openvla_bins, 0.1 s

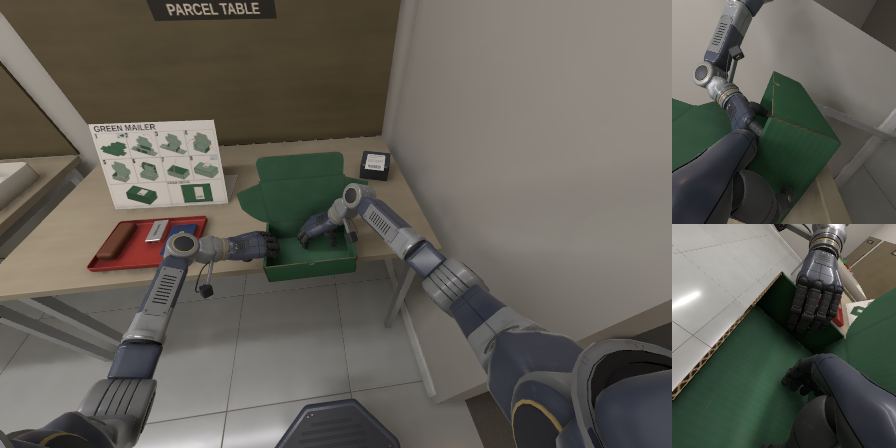R -54 68 777, -1 59 81, -100 3 -4, 70, tips 13 5 124, 20 90 125, 4 91 125, -12 92 122, -27 93 107. L -206 94 739, 23 22 95, -95 25 17, 5, tips 13 -40 121, 21 -60 123, 4 -61 124, -13 -62 122, -28 -67 110. Base. Head -6 47. Camera 1450, 0 -68 -73

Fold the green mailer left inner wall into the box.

128 128 128 128 128 128 195 128 128 128 128 128 128 128 128 128 128 128 128 128 128 128 128 130 130 128 128 128 0 128 128 128 128 128 128 128 128 128 128 128 128 128 128 128 128 128 128 128 128
